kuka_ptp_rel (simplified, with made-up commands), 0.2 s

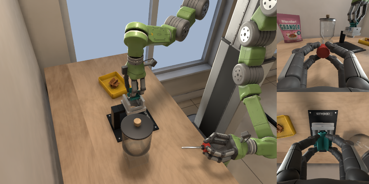R joints -28 29 31 51 122 145 60, 560 59 963, 0 0 -100, 0 100 0, 12, tips 18 -14 146, 18 14 147, -18 14 146, -18 -14 146. L joints 74 -20 25 63 -131 116 120, 389 363 869, 93 -36 0, -36 -93 0, 10, tips 20 13 145, 18 -13 146, -18 -10 145, -18 12 145. Torso joints 751. Base. Camera 848 670 1559, -34 -67 -66, -91 41 5

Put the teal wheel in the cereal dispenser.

R: PTP_REL {A1 -0.03, A2 -0.10, A3 -0.84, A4 0.51, A5 0.73, A6 -0.93, A7 0.75}
R: GRIP(0.0)
L: GRIP(0.0)
